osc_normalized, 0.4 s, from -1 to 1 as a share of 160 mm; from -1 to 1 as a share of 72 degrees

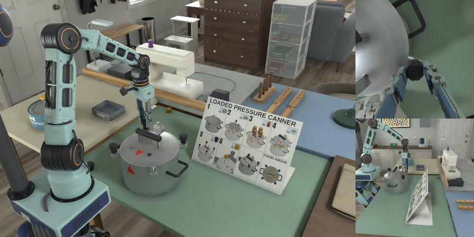R 463 23 957, 0 0 -100, 22 97 0, 34. Base. Camera -410 -775 1692, 69 49 -53, 56 -83 -4

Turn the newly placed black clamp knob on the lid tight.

[0.000, -0.002, -0.001, 0.003, -0.001, -0.636, 0.65, 0.000, 0.000, 0.000]
